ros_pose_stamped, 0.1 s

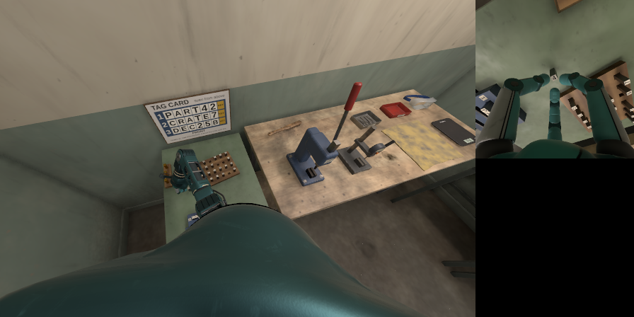R 394 315 64, 8 3 -100, 87 -50 5, 20, tips 0 -18 152, 16 9 152, -16 9 152. Base. Camera 99 9 858, 53 7 -84, 12 -99 0
pose: {position: {x: 0.3944, y: 0.3147, z: 0.0637}, orientation: {x: 0.864, y: 0.502, z: 0.043, w: 0.005}}
gripper: {position: 0.0198}
thumb: {thumb_x: 0.0000, thumb_y: -0.0184, thumb_z: 0.1522}
index: {index_x: 0.0156, index_y: 0.0090, index_z: 0.1521}
middle: {middle_x: -0.0158, middle_y: 0.0091, middle_z: 0.1524}
base: {forward: 0.0000, left: 0.0000, turn_left: 0.000}

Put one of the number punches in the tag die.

pose: {position: {x: 0.3944, y: 0.3148, z: 0.0585}, orientation: {x: 0.863, y: 0.503, z: 0.044, w: 0.006}}
gripper: {position: 0.0194}
index: {index_x: 0.0153, index_y: 0.0087, index_z: 0.1521}
middle: {middle_x: -0.0154, middle_y: 0.0088, middle_z: 0.1523}
